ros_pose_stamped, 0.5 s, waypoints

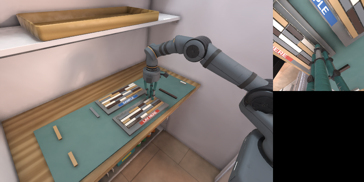R 654 -95 45, -8 0 -100, 100 -3 -8, 24. Camera 256 472 612, 54 -58 -61, -71 -70 4
pose: {position: {x: 0.6536, y: -0.0945, z: 0.0445}, orientation: {x: -0.717, y: -0.696, z: 0.027, w: 0.027}}
gripper: {position: 0.0239}

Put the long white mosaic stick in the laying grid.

pose: {position: {x: 0.6544, y: -0.0947, z: 0.0437}, orientation: {x: -0.717, y: -0.696, z: 0.028, w: 0.028}}
gripper: {position: 0.0350}
